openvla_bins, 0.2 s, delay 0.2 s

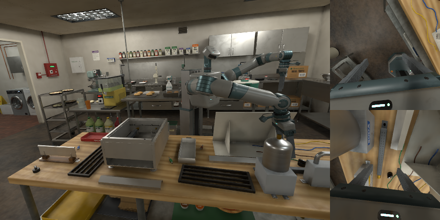R 609 202 806, 29 93 21, 20 -27 94, 90. L 950 -176 1319, 6 96 28, -63 25 -74, 128. Base. Camera 553, -6 -96 -27

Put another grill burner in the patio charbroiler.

127 146 126 128 128 128 138 128 128 128 128 128 128 255 128 128 128
